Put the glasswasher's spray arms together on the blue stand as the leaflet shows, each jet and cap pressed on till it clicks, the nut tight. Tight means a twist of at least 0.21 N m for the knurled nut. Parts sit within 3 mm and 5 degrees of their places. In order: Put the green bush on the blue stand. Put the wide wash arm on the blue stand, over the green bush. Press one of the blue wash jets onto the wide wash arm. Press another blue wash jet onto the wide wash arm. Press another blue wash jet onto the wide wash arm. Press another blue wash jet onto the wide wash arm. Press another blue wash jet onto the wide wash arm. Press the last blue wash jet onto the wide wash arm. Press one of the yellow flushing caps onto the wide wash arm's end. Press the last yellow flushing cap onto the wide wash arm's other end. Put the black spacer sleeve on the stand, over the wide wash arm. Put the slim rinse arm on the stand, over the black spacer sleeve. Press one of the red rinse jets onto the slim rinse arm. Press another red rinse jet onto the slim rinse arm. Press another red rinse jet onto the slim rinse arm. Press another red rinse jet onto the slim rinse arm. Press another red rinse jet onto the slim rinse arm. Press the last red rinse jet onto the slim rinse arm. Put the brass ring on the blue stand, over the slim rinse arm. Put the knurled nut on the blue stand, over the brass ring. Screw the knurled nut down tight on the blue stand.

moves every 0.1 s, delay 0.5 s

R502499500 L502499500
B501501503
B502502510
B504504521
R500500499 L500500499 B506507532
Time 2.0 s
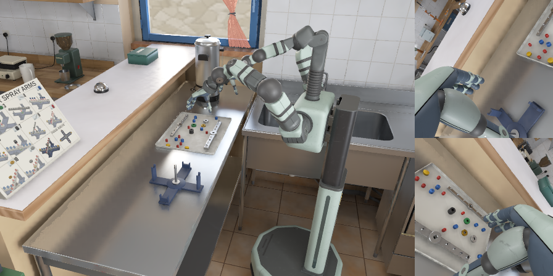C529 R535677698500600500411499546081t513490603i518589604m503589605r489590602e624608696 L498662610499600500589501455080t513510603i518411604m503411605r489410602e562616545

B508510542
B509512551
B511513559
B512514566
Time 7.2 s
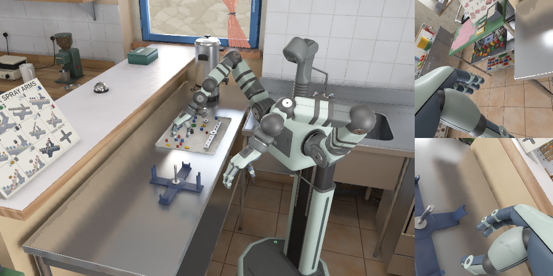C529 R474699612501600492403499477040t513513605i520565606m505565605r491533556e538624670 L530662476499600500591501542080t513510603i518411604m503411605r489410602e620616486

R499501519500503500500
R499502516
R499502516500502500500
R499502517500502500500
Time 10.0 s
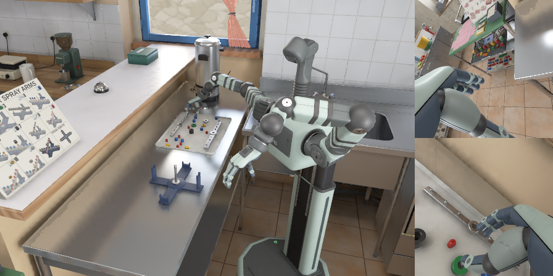C529 R485731737492597475404499526040t513513605i520565605m505566605r491533556e562677702 L530662476499600500591501542080t513510603i518411604m503411605r489410602e620616486

hold
hold
hold
R502499500
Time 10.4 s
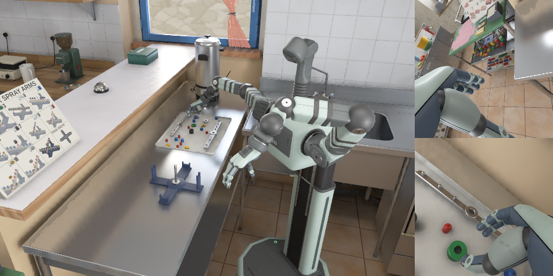C529 R486736740491597475404498529040t513513605i520565605m505566605r491533556e562679702 L529662476499600500591501542080t513510603i518411604m503411605r489410602e620616486

R501504498500502499500t500501500i500499500m500499500
R500515494500508498500t500506499i500497499m500497499r500500499
R499522491500510499500t500501500i500499500m500499500r500501500
R500521494500506500500m500499500
R501517498t500501500i500498500m500498500
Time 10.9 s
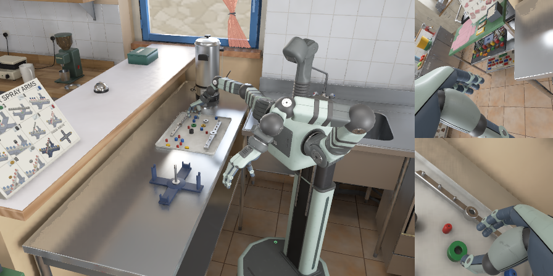C529 R486736740491597475404499529040t513513605i520565605m505566605r491533556e562679702 L529662476499600500591501542080t513510603i518411604m503411605r489410602e620616486

R501512499t500505500i500495500m500495500
R501508499t500505500r500499500
Rt500505500i500495500m500496500
Rt500504500i500495500m500495500
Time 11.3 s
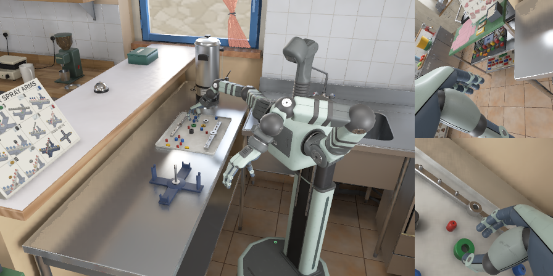C529 R486743738491597476407500538036t513516604i520564605m505564605r491534555e566685702 L529662476499600500591501542080t513510603i518411604m503411605r489410602e620616486

Rt500499500i501500500
Rt500501500i500499500m500501500
Rt500506498i500498499m500500499r500500499
Rt501512498i499495499m500498499r500500498
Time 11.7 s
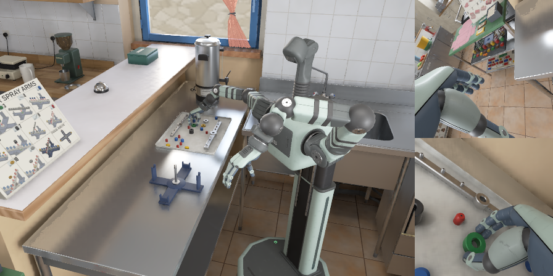C529 R486748738490597476408500538029t513519605i520560605m505560605r491534556e566686702 L529662476499600500591501542080t513510603i518411604m503411605r489410602e620616486

R501495500t501513497i499494499m500496499r500500497
R501486499i499493499m500495499
R498476495r500500498
R494468487r500500498
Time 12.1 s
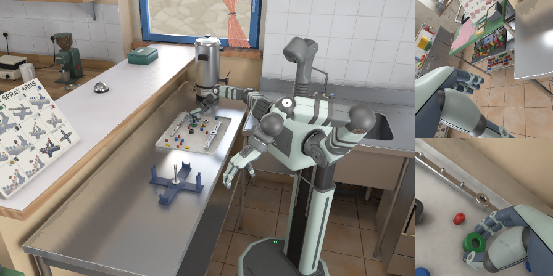C529 R486748737490597476408500538028t513518605i520559606m505558605r491533556e566686702 L530662476499600500591501542080t513510603i518411604m503411605r489410602e620616486

R488466476t500507499i499494499m500497499r500500498
R482468465r500500498
R478473458m500496499r500500498
R476477454t501510498r500501498
